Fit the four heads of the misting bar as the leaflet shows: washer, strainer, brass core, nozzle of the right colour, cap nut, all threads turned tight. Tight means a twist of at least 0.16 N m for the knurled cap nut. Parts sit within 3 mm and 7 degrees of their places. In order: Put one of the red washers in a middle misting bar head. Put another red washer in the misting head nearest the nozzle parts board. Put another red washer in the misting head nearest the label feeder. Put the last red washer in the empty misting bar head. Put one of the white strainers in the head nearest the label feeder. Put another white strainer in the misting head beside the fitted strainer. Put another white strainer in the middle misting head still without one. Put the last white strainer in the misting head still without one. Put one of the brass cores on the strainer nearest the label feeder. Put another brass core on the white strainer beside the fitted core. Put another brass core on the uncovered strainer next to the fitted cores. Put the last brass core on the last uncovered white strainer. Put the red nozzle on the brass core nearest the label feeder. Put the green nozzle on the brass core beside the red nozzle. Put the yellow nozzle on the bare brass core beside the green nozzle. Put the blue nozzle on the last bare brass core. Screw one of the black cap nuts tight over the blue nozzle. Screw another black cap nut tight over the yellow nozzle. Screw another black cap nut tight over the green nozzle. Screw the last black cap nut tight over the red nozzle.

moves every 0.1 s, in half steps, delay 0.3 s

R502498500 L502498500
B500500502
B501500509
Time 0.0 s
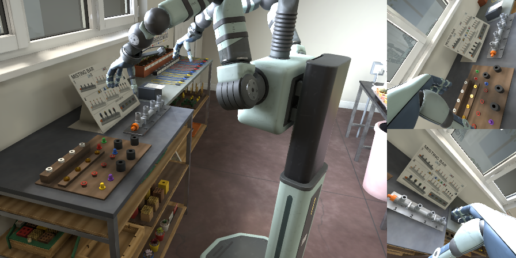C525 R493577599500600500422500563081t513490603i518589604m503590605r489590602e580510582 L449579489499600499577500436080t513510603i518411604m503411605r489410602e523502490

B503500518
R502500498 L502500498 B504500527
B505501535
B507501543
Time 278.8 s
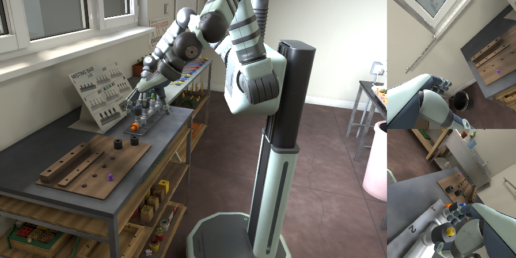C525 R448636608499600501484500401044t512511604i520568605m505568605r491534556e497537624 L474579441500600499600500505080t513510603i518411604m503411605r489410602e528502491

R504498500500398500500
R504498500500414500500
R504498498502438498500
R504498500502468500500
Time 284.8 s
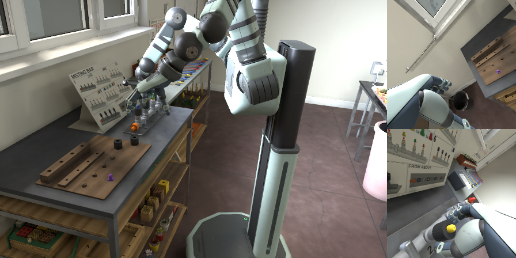C525 R449636608500600500497500600045t512511604i520568606m506567605r491534555e487534584 L475579441500600499600500505080t513510603i518411604m503411605r489410602e529502491

R502498500500398502500
R502498502500404502500e524484580
R502498502498410500500
R500498502498414500500
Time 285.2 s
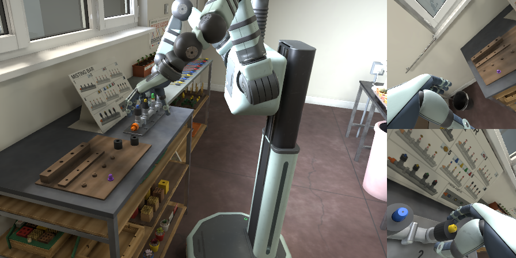C525 R449636608501600500426500567045t512511604i520568606m506567605r491534555e492525590 L474579441500600499600500505080t513510603i518411604m503411605r489410602e528502491

R500500502498412502500
R500500502500408500500
R498498502500402500500
R500498502498396500500
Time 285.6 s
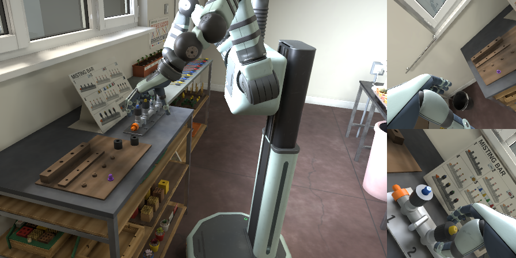C525 R449636608500600500400500505045t512511604i520568606m506567605r491534555e499523610 L474579441500600499600500505080t513510603i518411604m503411605r489410602e528502491

R502500502498394500500
R502500502500394500500
R502500500500392500500
R502498498500392500500
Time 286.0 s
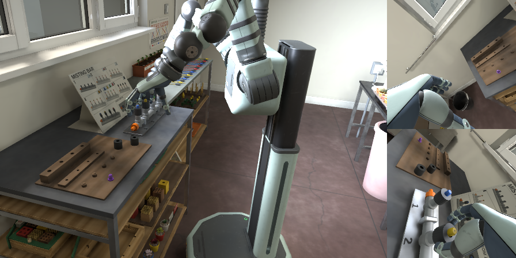C525 R449636608500600500424500435045t512511604i520568606m506567605r491534555e502529623 L474579441500600499600500505080t513510603i518411604m503411605r489410602e528502491

R504498500500394500500
R504498500500394500500
R504500500500396498500
R504500500502396498500
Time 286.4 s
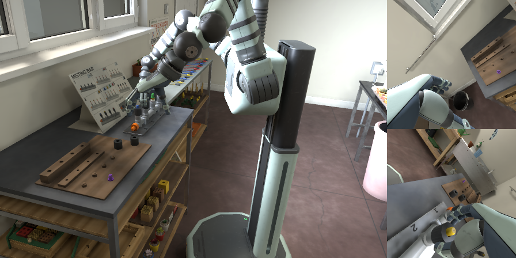C525 R448636608499600500496500400045t512511604i520568606m506567605r491534555e495539623 L474579441500600499600500505080t513510603i518411604m503411605r489410602e528502491

R504498500502408500500
R504498498500426500500
R504498498500454498500
hold
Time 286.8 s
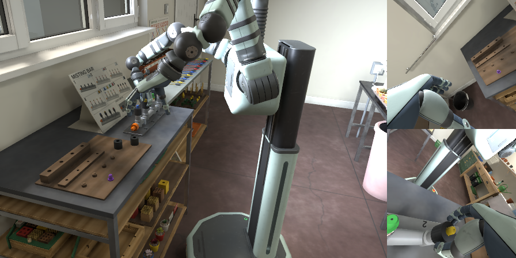C525 R448636608499600500569501428045t512511604i520568606m506567605r491534555e486553618 L474579441500600499600500505080t513510603i518411604m503411605r489410602e529502491

R502498500500498500500
hold
Rt500501500
Rt500505500i500496500m500496500
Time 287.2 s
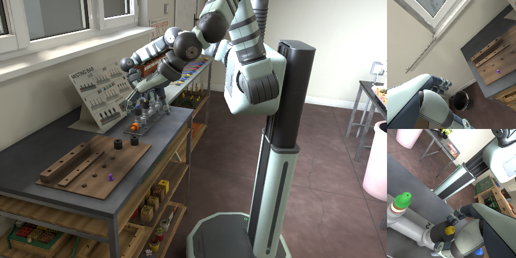C525 R448636608500600500587500450045t512511604i520568606m506567605r491534555e484557614 L474579441500600499600500505080t513510603i518411604m503411605r489410602e529502491

R504498498500504500500t500508500i500493500m500492500
R504498498500508500500t500510500i500490500m500490500
R504498500500512500500t500501500i500499500m499500500
R504500500502522500500t501507499i500499499m500500499r500500499
R504498500502534502500t502515497i500497499m500497498r500500498
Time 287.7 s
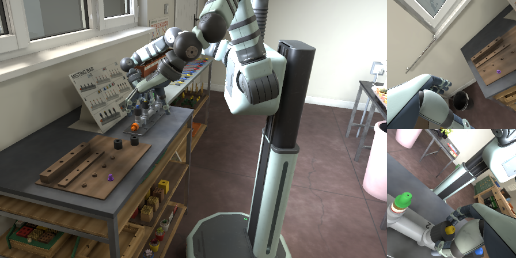C525 R448636608500600500586500449038t512514604i520565606m506564605r491534555e484557614 L474579441500600499600500505080t513510603i518411604m503411605r489410602e529502491

R506498500500552502500t503522494i499492498m500492497r500500497
R506498498500572500500
R506498498500590500500t505523493i499490498m499492498r500500498
R508498495500602500500r500500498
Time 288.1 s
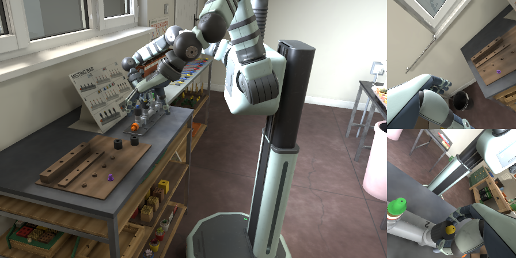C525 R448636608500600501576501435031t511517604i520561605m505560604r491534554e485555616 L474579441500600499600500505080t513510603i518411604m503411605r489410602e529502491

R508496495498610500500i499490498r500500498e542436527
R506498496500612500500m500493498r500500498
R506498494500612500500r500501498
R506498494500612500500
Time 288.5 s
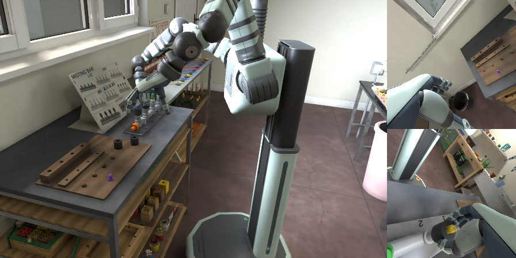C525 R448636609500600501521501402027t509518604i520559605m505557604r491534551e490545621 L474579441500600499600500505080t513510603i518411604m503411605r489410602e529502491

R506498494500612500500t508523494r500501498
R506498494500612500500
R507498491500606500500
R507498491500598500500t509523494r500501499
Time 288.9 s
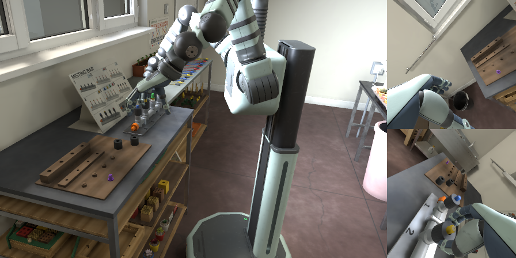C525 R448637609500600500440500420027t508519604i519559605m505557604r491535549e499533624 L474579441500600499600500505080t513510603i518411604m503411605r489410602e529502491

R505498492500594500500
R503498490500588500500t510521494i499489497m500490497
R503498490500586500500
R503498490500588500500
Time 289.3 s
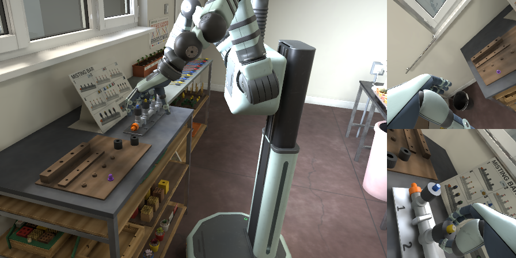C525 R448637609500600500401500488027t508520604i520560605m505559604r491535547e501525617 L474579441500600499600500505080t513510603i518411604m503411605r489410602e528502491

R501498490500590500500
R499498490500596500500
R499498492502604500500
R497498492502610500500t505520494i498486497
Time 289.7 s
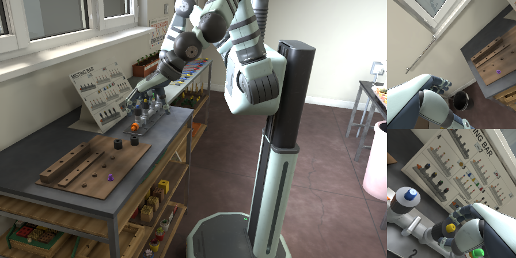C525 R449637609500600500415500552027t511520604i520561605m505559604r491536547e495524597 L474579441500600499600500505080t513510603i518411604m503411605r489410602e528502491

R498498494502610502500
R498498494500608502500
R498498496500596502500
R498498498500584502500
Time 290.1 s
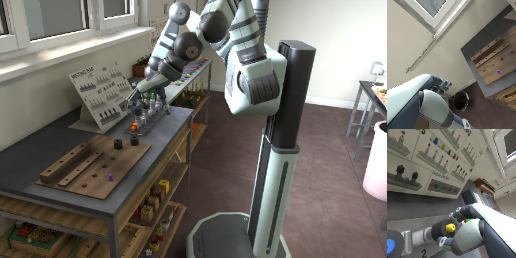C525 R449637609501600500476500597027t513520604i520561605m505558604r491536547e489530584 L475579441500600499600500505080t513510603i518411604m503411605r489410602e529502491

R500498498500570500500
R502498498500560500500
R502498498500550500500t511520494i499489497
R502498498500536500500
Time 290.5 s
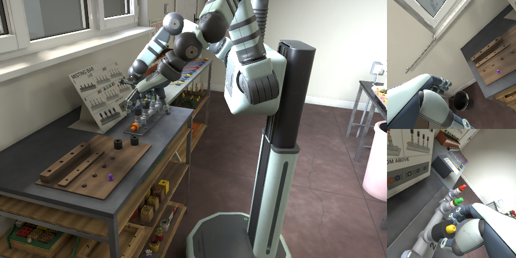C525 R449637608500600501546500589026t508521604i520560605m505559605r491536547e484540583 L474579441500600499600500505080t513510603i518411604m503411605r489410602e529502491

R500496498500518502500t513520494i498489497
hold
Rt514519494i497487496m500490496
hold
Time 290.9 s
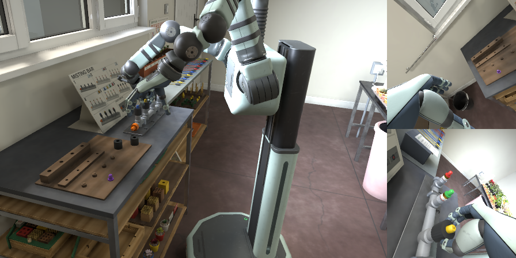C525 R449637608500600501575499566025t507521604i521560605m505558605r491536547e481547584 L474579441500600499600500505080t513510603i518411604m503411605r489410602e529502491

R500496500498508500500
R500496500500522500500t515519494
R500496500500532502500
R500496502500536502500t516520494
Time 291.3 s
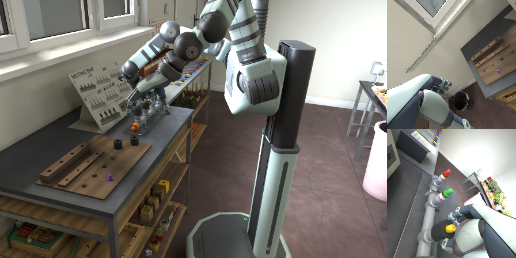C525 R449637608500600501577500564025t507522604i521560605m505558605r491536547e481548584 L475579441500600499600500505080t513510603i518411604m503411605r489410602e529502491

R498496504500532502500
R496496506500518502500
Rt516518494i497486496m500494498
hold
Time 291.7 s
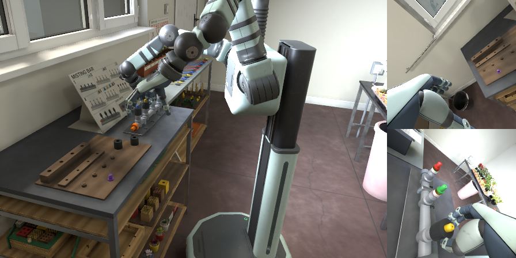C525 R449637607500600500589500546022t508523603i521560605m505555604r491536547e480551585 L475579441500600499600500505080t513510603i518411604m503411605r489410602e529502491

R497496508502502502500
hold
hold
R497496508500500502500t510511498i498491498m500497499
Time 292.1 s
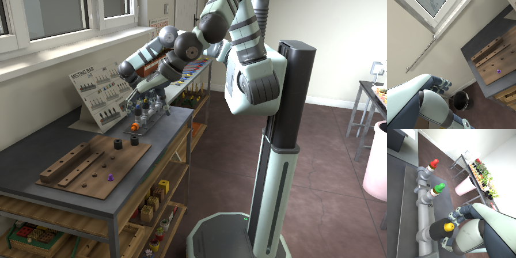C525 R449637607500600500591500542021t508523603i521560605m505555604r491536547e479553585 L475579441500600499600500505080t513510603i518411604m503411605r489410602e529502491

R497496508500498502500t502502500i500498500m500499500
Rt500499500i500501500m500501500
hold
R498498506t502499500i500501500m500501500
R500498506t502499500
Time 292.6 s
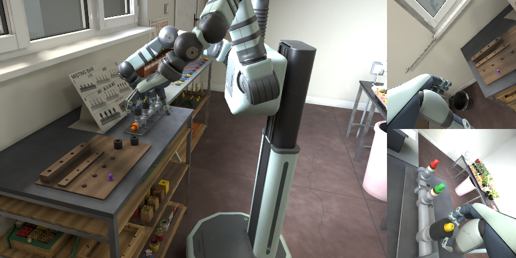C525 R449637607500600500591500542022t507523604i521561605m505556604r491536547e479553585 L475579441500600499600500505080t513510603i518411604m503411605r489410602e529502491

Rt502496500i500503500m501503500
Rt504489500i499508500m501509500r500499503
Rt506485500i499511500m501514500r500499504
Rt505490501i499507500m500511501r500499504
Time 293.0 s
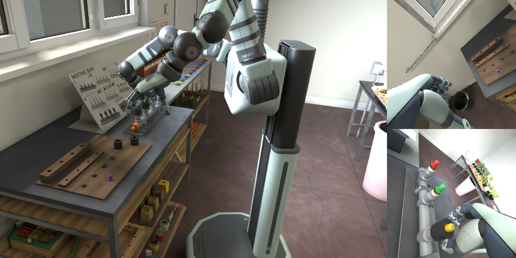C525 R449637607500600500591500542027t506521603i521563605m504558604r491536547e479553585 L474579441500600499600500505080t513510603i518411604m503411605r489410602e528502491

Rt503496501i500502500m500504501r500499505
R504492500t501499501i500501500m500501501r500499504
R504480500t500498500i500502500m500502500r500499504
R502462498500496500500
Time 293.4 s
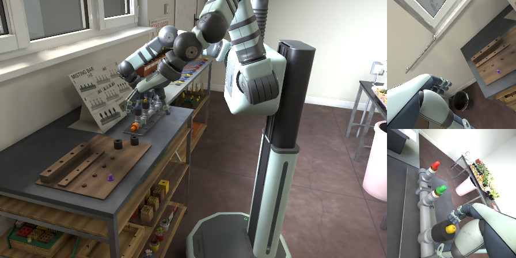C525 R448637608500600500591500542051t512508604i520572605m505570605r491535550e480553585 L474579441500600499600500505080t513510603i518411604m503411605r489410602e529502491

R500442494500490500500t500498500i500501500
R497426482500470500500
R491424467500438500500
R488432453500416500500
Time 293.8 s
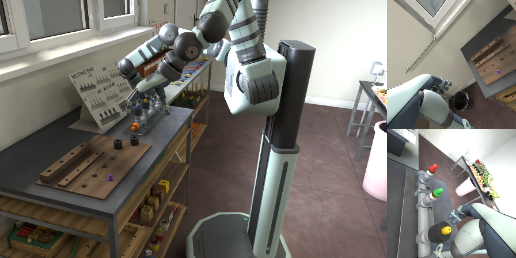C525 R448632608500600500590500543054t513506604i520574605m505573605r491533555e480549585 L474579441500600499600500505080t513510603i518411604m503411605r489410602e529502491

R483446443500406500500
R481462435500404500500
R478478429500404500500
R476490422500404500500
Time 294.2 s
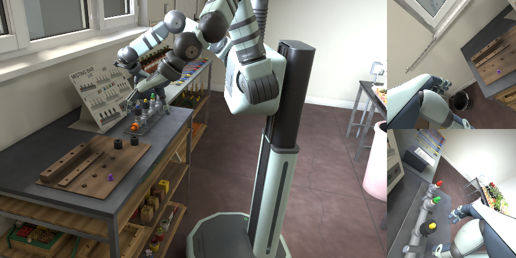C525 R446617601499600500564500576056t513505605i520574605m505573605r491533556e487534576 L474579441500600499600500505080t513510603i518411604m503411605r489410602e529502491

R475502416498404500500
R475510412498404500500e521482488
R473518410500404500500e503494508
R473526410498404500500e495500510
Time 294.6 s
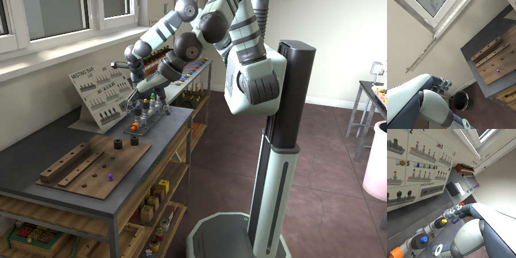C525 R441611586500600501495499600056t513505605i520574605m505573605r491533556e498523567 L475579441500600499600500505080t513510603i518411604m503411605r489410602e529502491

R475532414498404500500e494504506
R478538420498404500500
R482546425498404500500
R485554435498404502500
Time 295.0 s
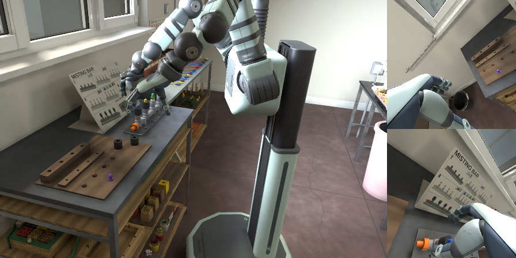C525 R435615565500600501429500570056t513505605i520574605m505573605r491533556e500520566 L475579441500600499600500505080t513510603i518411604m503411605r489410602e529502491

R488564445498406500500
R490568455498412500500
R491568467498424500500
R494562476498442500500
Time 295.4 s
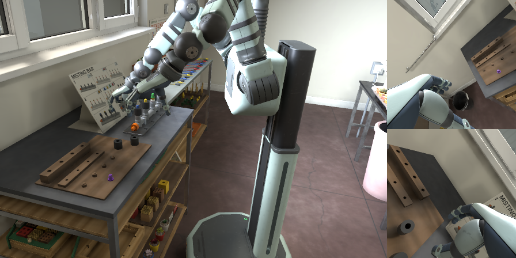C525 R430625548500600501400500503056t513505605i520574605m505573605r491533556e496524569 L475579441500600499600500505080t513510603i518411604m503411605r489410602e529502491

R499554486500464500500
R502542494500480500500
R502528498
R502516502
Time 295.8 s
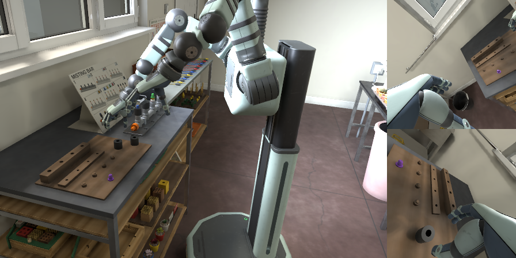C525 R428640539500600500414500448056t513505605i520574605m505573605r491533556e487536574 L474579441500600499600500505080t513510603i518411604m503411605r489410602e529502491

hold
hold
hold
hold
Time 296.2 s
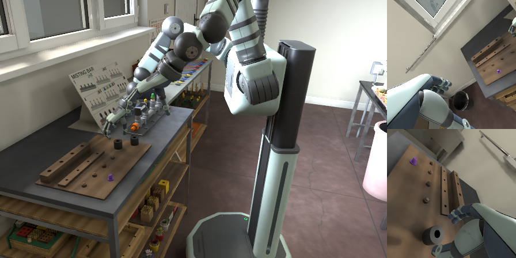C525 R428647538500600500419500441056t513505605i520574605m505573605r491533556e484542574 L474579441500600499600500505080t513510603i518411604m503411605r489410602e529502491

hold
R500500504
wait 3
R504508502t500503500i500497500m500497500
R504520500t500504500i500495500m500495500
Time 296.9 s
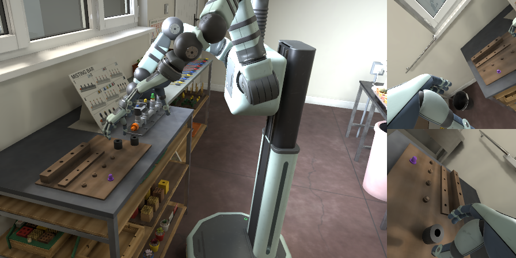C525 R428647538500600500419500441056t513505605i520574605m505573605r491533556e484543574 L474579441500600499600500505080t513510603i518411604m503411605r489410602e529502491

R504530500t500504500m500495500
R502530502t500504500i500495500m500495500
R502522502t500504500i500495500m500495500
R502514502t500504500i500495500m500495500
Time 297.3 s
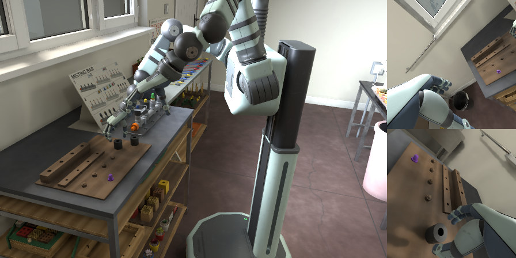C525 R428650538500600500419500441050t513508605i520571605m505570605r491533556e483545574 L475579441500600499600500505080t513510603i518411604m503411605r489410602e529502491

Rt500504500i500495500m500495500
R502500500t500504500i500495500m500495500
Rt500504500i500495500m500495500
Rt500504500i500495500m500495500
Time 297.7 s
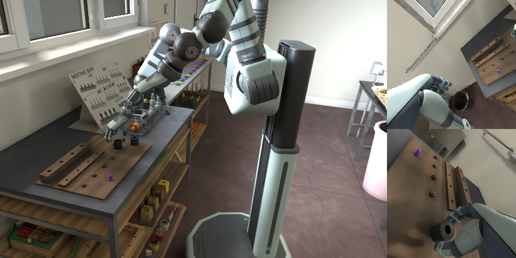C525 R428655538500600500419500441040t513512605i520565605m505564605r491533556e482549574 L474579441500600499600500505080t513510603i518411604m503411605r489410602e529502491

Rt500505500i500495500m500495500
Rt499500500i500499500m500495500
Rt500502500i500498500m500499500
Rt500508499i499496499m500498499r500500499
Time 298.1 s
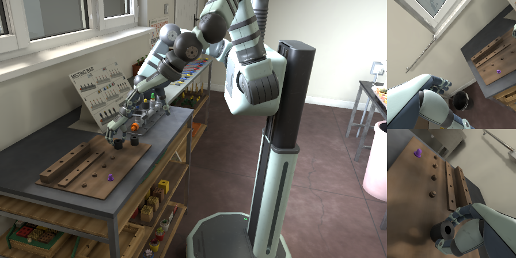C525 R428655538500600500419500441031t513516605i520560606m505558605r491533556e482549574 L474579441500600499600500505080t513510603i518411604m503411605r489410602e529502491

R502498502t501514497i499493498m500496498r500500497
R502486502t501517496i499492498m500494497
R502468502t502515496
R502446504500498500500t502515497i499491498m500493498r500500498
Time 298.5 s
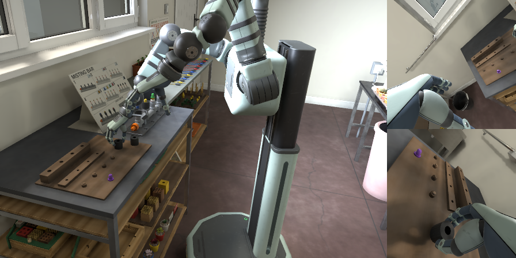C525 R428655538500600500419500441029t512516605i520559606m505557605r491533555e482549574 L474579441500600499600500505080t513510603i518411604m503411605r489410602e529502491

R505428510500494500500r500500498
R510424529500484500500r500500498
R516432551500474500500r500500498
R519444565498468500500
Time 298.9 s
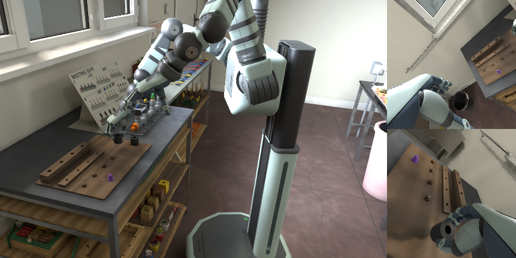C525 R428646538500600500420500440028t513517604i520559605m506557605r491534552e483544574 L474579441500600499600500505080t513510603i518411604m503411605r489410602e529502491

R522456569498464500500r500501498
R522462569500464500500
R520462569500464500500
R521466567500464498500r500501498
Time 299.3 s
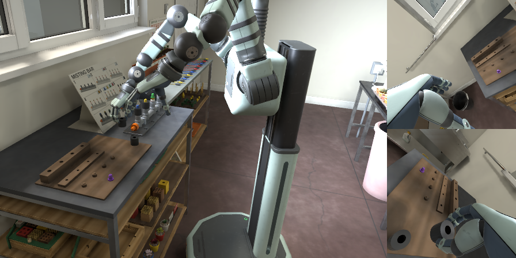C525 R432633550499600500434500425028t513517605i520558605m506556605r491534550e488532584 L475579441500600499600500505080t513510603i518411604m503411605r489410602e529502491

R522468569500464498500
R522472569500464500500
R522476569500464500500
R521482567500464500500
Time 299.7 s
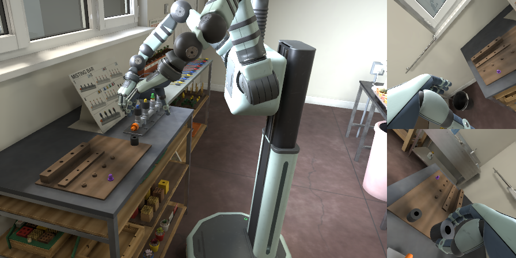C525 R436625565500600500457500410028t513517605i520558605m506556605r491535548e491528596 L474579441500600499600500505080t513510603i518411604m503411605r489410602e529502491

R521484567500466500500
R521488567502466498500
R521490567502464498500
R521492567500464500500
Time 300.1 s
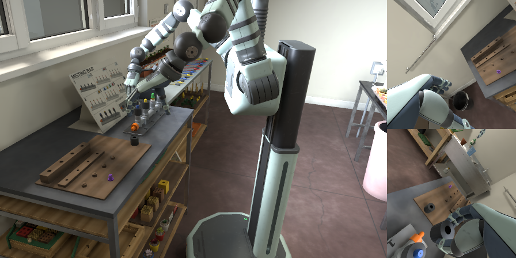C525 R440620580499600500484500401028t513517605i520558605m506556605r491535547e493528605 L474579441500600499600500505080t513510603i518411604m503411605r489410602e529502491

R522494569500464500500
R521498567500464500500
R521498565500466500500
R521498567500464498500
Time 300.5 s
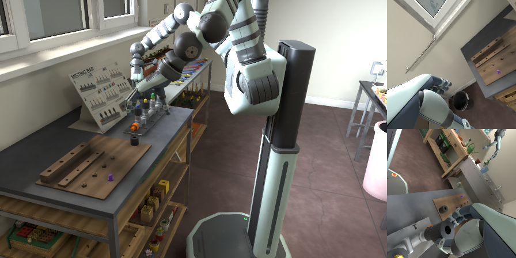C525 R445618595499600500511500401028t513517605i520558605m506556605r491535547e494531613 L474579441500600499600500505080t513510603i518411604m503411605r489410602e529502491

R523498566500464498500
R523498564502466500500
R521498563502466500500
R519496557500468500500
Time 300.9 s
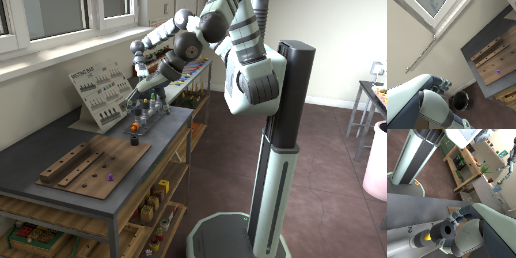C525 R449618610500600500538500408028t513517605i520558605m506556605r491535547e494538621 L474579441500600499600500505080t513510603i518411604m503411605r489410602e529502491

R518498549500474500500
R515502539500478500500
R512506529502482500500
R507510515502490500500t503516496r500501500
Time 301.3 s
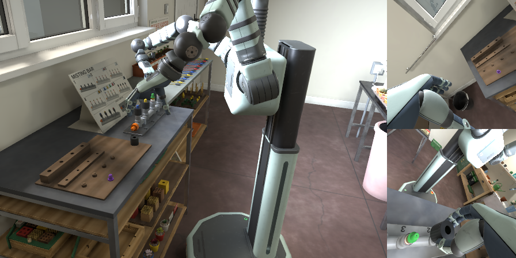C525 R453617624500600500560500420028t513517605i520558605m506556605r491535547e496545629 L474579441500600499600500505080t513510603i518411604m503411605r489410602e529502491

R506512506500496500500
R504508502500498500500
hold
hold
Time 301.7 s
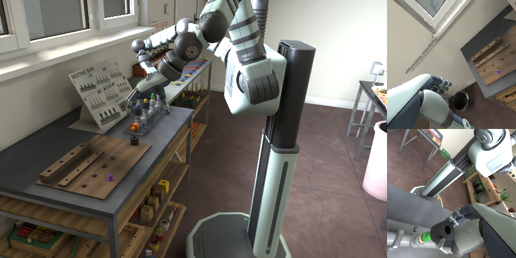C525 R454620630500600500568500427027t513517605i520558605m506556605r491536547e496549631 L474579441500600499600500505080t513510603i518411604m503411605r489410602e529502491

hold
hold
hold
R504498494t501515497
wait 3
